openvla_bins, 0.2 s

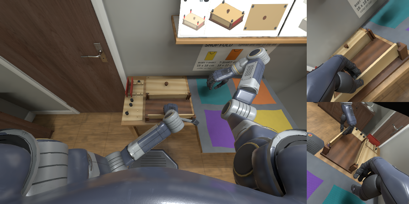R 373 -90 688, 0 50 87, -100 -1 0, 15, tips 15 32 124, 21 62 125, 3 62 125, -13 62 122, -27 64 109. L 112 81 684, 0 47 88, -15 87 -46, 0, tips 16 -40 125, 21 -56 126, 5 -54 125, -12 -51 121, -27 -51 109. Base. Head 0 60. Camera 725, 0 -50 -87

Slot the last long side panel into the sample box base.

128 128 128 128 128 128 40 128 128 128 128 128 128 128 128 128 128 128 128 128 128 128 128 131 134 128 128 128 0 128 128 128 128 128 128 128 128 128 128 128 128 128 128 128 128 128 128 128 128
